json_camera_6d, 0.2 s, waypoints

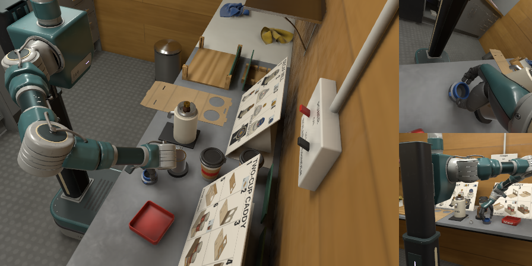R -183 139 1051, -9 69 72, -47 -66 58, 45, tips 16 15 124, 24 75 125, 6 76 125, -10 43 56, -22 42 51. Base. Camera 912, 8 -69 -72
{"arm": {"position": [-0.183, 0.139, 1.051], "rotation": [-0.878, 0.286, -0.385, -0.471, -0.664, 0.581], "gripper": 0.045, "thumb": [0.016, 0.015, 0.124], "index": [0.024, 0.075, 0.125], "middle": [0.006, 0.076, 0.125], "ring": [-0.010, 0.043, 0.056], "little": [-0.022, 0.042, 0.051]}, "base": [0.000, 0.000, 0.000]}

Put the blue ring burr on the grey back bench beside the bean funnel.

{"arm": {"position": [-0.179, 0.105, 1.016], "rotation": [-0.887, 0.271, -0.372, -0.452, -0.671, 0.588], "gripper": 0.057, "thumb": [0.016, 0.009, 0.124], "index": [0.024, 0.083, 0.125], "middle": [0.006, 0.084, 0.125], "ring": [-0.010, 0.042, 0.057], "little": [-0.021, 0.041, 0.051]}, "base": [0.000, 0.000, 0.000]}
